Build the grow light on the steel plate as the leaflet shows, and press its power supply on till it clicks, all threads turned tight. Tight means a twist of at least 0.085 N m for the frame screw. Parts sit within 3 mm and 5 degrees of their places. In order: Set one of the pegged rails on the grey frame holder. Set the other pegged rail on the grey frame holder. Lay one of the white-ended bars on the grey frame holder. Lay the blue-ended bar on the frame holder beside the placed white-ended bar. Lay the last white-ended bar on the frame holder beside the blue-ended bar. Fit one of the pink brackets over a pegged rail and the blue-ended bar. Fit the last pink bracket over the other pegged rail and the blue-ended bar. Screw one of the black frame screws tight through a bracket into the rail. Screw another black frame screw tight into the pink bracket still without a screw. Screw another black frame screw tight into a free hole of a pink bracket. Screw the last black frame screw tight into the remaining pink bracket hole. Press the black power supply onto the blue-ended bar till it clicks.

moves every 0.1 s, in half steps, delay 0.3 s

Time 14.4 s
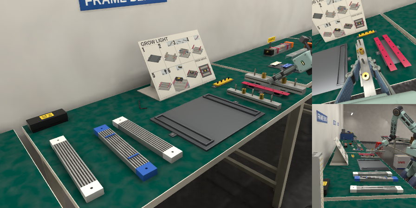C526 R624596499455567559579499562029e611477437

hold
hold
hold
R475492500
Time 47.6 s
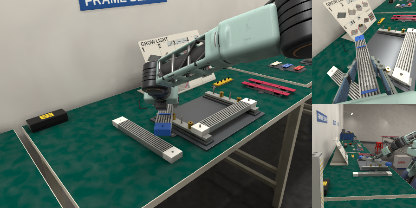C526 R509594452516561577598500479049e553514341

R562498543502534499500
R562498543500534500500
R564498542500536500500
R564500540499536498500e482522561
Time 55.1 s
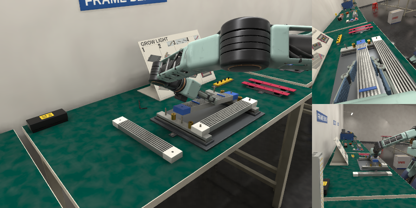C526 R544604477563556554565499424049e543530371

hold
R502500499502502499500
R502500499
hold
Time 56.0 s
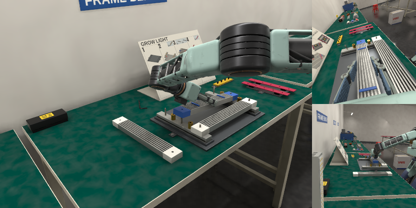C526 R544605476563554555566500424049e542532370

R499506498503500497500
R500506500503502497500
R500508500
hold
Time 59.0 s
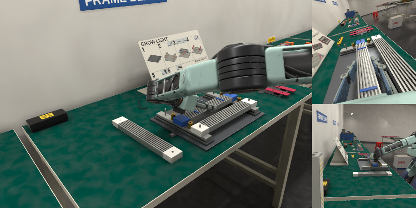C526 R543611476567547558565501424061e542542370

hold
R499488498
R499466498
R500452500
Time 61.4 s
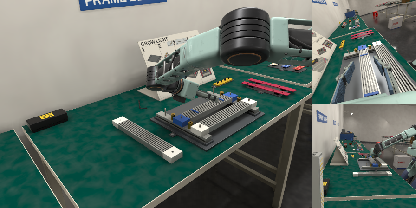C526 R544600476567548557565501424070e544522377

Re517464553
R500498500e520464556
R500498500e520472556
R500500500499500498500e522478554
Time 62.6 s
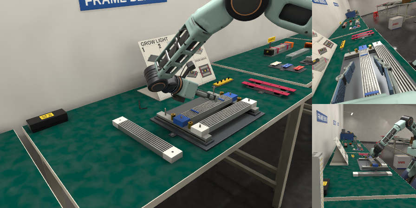C526 R543600476567548557565500424070e551508401

R442488443495444504500
R436496439495438504500
R435498437495438504500
R435500435492436502500
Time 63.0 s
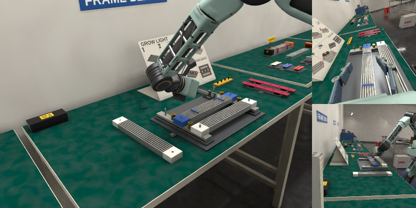C526 R535596468548550572583500444086e555494388

R435500435492436501500
R435498435492436501500
R432500434492438501500
R432500432494436500500
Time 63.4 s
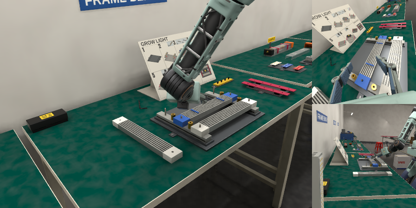C526 R520595452504555583600500495086e562483375

R432502434493436498500
R434514433493436498500
R440526439495442497500
R459534457495462497500
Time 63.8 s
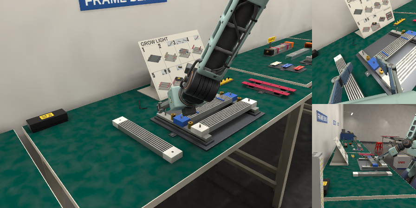C526 R507595439470559575593500537086e568477369

R476532478497480499500
R489520493
R497506499499498503500
hold
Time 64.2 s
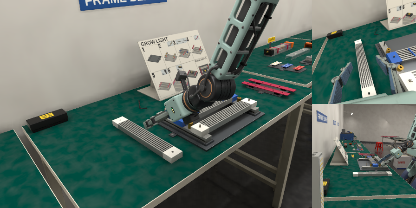C526 R497602427448563558574499567086e566478372

hold
R499500503
hold
hold
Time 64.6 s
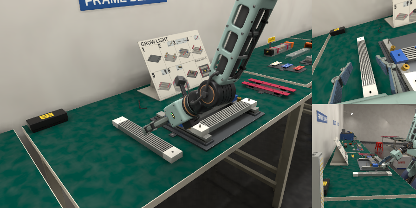C526 R496603426447563557573501568086e566478373

R499500503
hold
hold
hold
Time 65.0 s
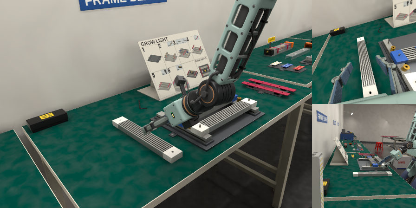C526 R496603427447563557573501568086e566479373

R490508509
R481520519502500499500
R469532529
R462536533500502500500
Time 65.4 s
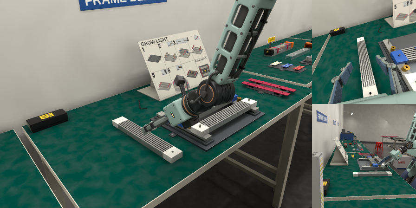C526 R495604428447563557573501568086e565479374

R466536532500502500500
R473536526
R480534521
R484530516
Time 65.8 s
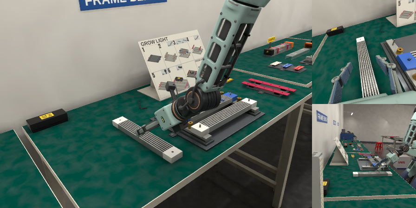C526 R487612435448562558574499567086e558488377

R489522512
R492516509
R497510505
hold
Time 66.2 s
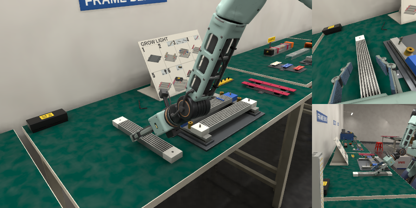C526 R484618438448562558574499567086e554495380

hold
R499498498500500500460
R499498498500500500460
R500500500500500500460
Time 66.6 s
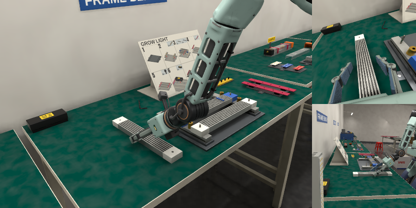C526 R484619439448562558574500567086e553496380

R501500502500500500462
R500500500
hold
hold
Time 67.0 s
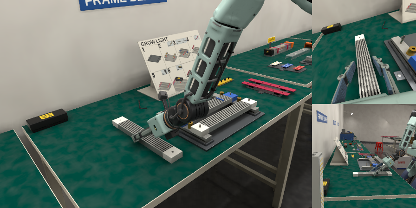C526 R484619439448562558574500567050e553496380

hold
hold
hold
R500478500
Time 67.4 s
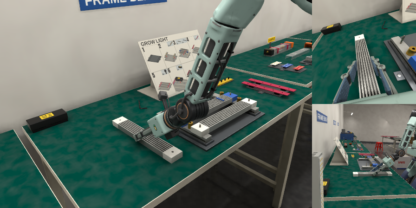C526 R484619439448562558574500567049e553496380

R500454500
R501424504500502500500
R506408506500506500500
R518410522502518499500e536450455
R530430534502528499500e522472451
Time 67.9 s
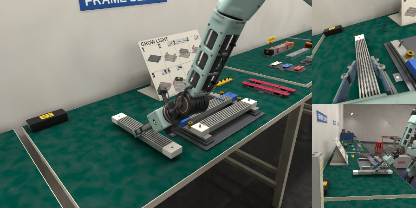C526 R484607439448563558575500567049e558489379

R534460541503534501500e506494467
R538486546501538502500
R538500545500538500500
R539500544502538499500
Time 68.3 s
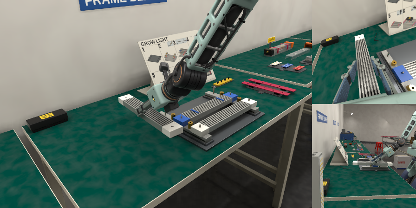C526 R489595445460563567585499552049e563481371

R541500543500536500500
R539500544500536500500
R539498544500536500500
R539500544500538500500
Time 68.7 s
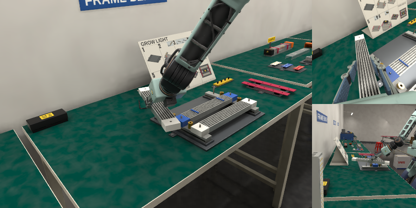C526 R499595457483563576597500523049e561484375

R539500542500538500500
R537498543500536500500
R539498542500536500500
R537498543503536501500
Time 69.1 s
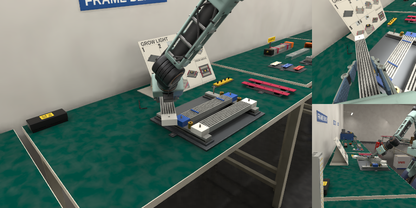C526 R507595466506563577600499493049e558488382

R537500543503536501500
R537500543500536500500
R538498545500536500500
R537498543502536499500
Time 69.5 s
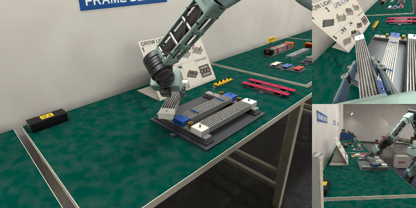C526 R514595475524563574595500469049e556494390

R539498542502536499500
R537500543502536499500
R537508543502536499500
R534520541500532500500
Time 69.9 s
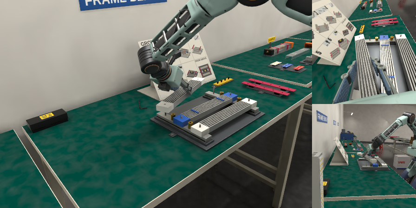C526 R522595485544563564583500444049e554503401

R524526530500522500500
R513524513503510501500
R503514501503504501500
R500504500
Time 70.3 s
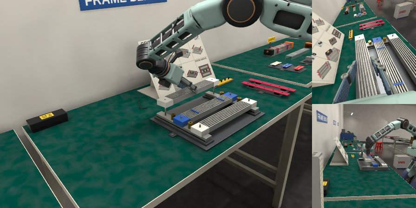C526 R530600494559563551566499425049e553515412

hold
hold
hold
hold
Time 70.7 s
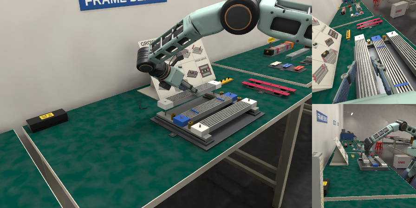C526 R530601494559563551565500424049e553517413

R499498498499500498500
R501498497
R501498497
hold
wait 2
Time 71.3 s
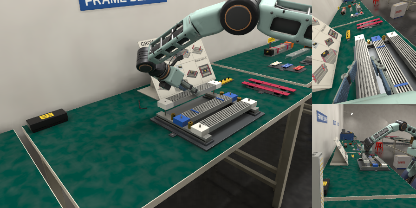C526 R530601493559563551565499424049e553517412

R498506501502500499500
R498512501504500501500
R498516501
R501516502
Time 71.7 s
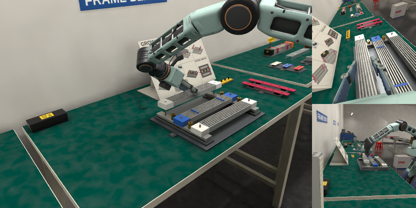C526 R530602493559562551565500424049e552518412

R501510502
hold
hold
R501510502
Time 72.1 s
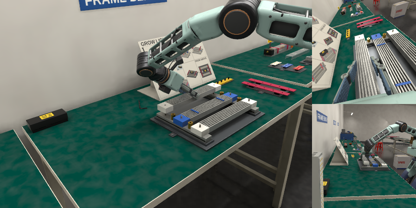C526 R530605493559562552565501424049e552520412

R501522502
R501530502
R501528502
R501516502
hold
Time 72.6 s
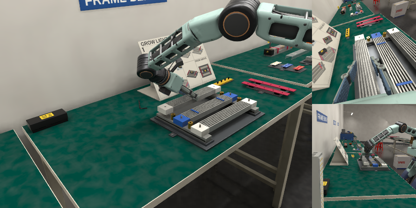C526 R530608493559562552565501424049e551523413

hold
R501506502500500500521
hold
hold
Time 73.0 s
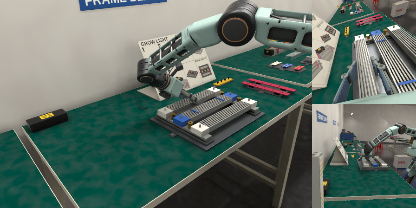C526 R530610493559562552565501424049e551524413

hold
hold
hold
R499490498
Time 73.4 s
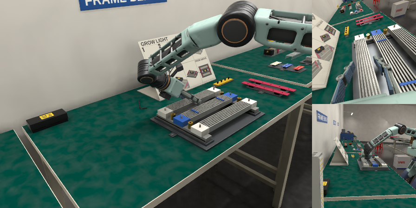C526 R530611494559562552565501424070e551525413

R500468500
R512446505497494499482
R533434510491484497500
R559440521483472493500
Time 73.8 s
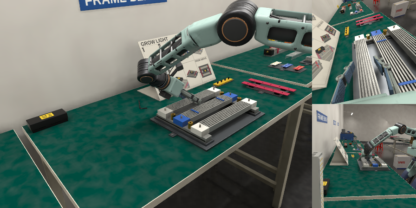C526 R530608494559562552566501424070e551522413

R585466529475458489500
R602488534472448490500
R605498533471448495500
R605500533472450499500
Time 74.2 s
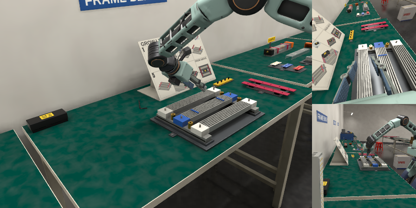C526 R542597498551565556580489441052e559500411

R605502533475452502500
R605502533478454505500
R601502532482458510500
R602502534485460513500
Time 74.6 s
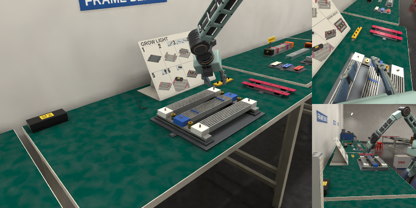C526 R568596507527577558596478483052e577479415

R600502535490460516500
R602500536495462516500
R600500535499464517500e579492535
R602500534504464520500
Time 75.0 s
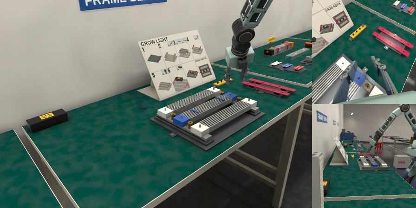C526 R588597514505583555598486512052e597470422

R602500536509464520500
R600500537514464518500
R603500538523464518500
R596508536527468519500
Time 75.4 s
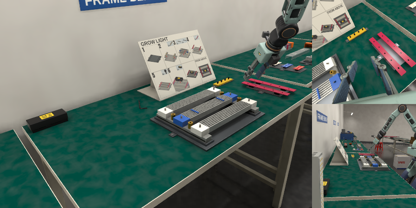C526 R610597522479581555592498539052e612471431

R586522531526472517500
R562530522521478512500
R532532513511488507500
R510522505503494503500
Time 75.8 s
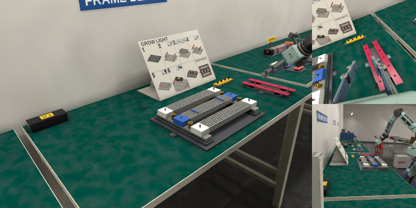C526 R631599529455567559580500560052e629483446

hold
R500502500
hold
hold
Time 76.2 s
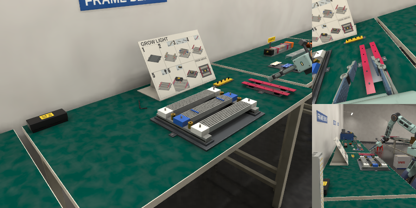C526 R636604531448563559575501566052e635490451

hold
R504524492502502499500
R506546487
R505546490
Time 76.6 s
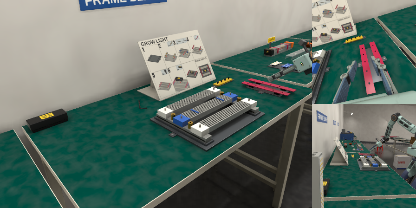C526 R635604531449563559576500565052e635490451

R503534495
R501530497
R500528500
R500518500
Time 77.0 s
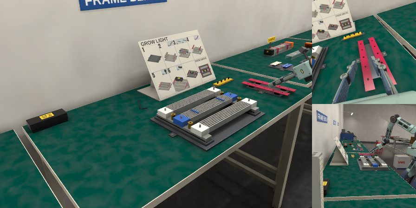C526 R636613529449562560576500565052e637496455

hold
hold
R500500500500500500466
hold
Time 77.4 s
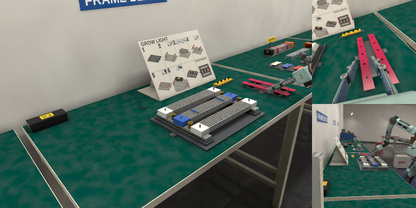C526 R637617529449562560576500565052e637499456

hold
hold
hold
hold
hold
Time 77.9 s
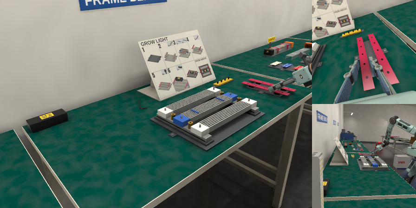C526 R636617529449562560576500565030e637499456

hold
R500476500
R497448497
R486422488
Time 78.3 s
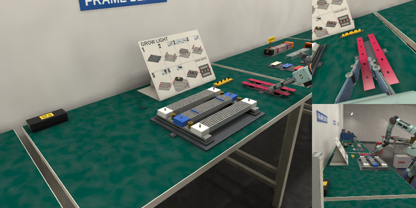C526 R637617529449562560576500565029e637499456

R468412479
R441430462
R424458447
R413480440
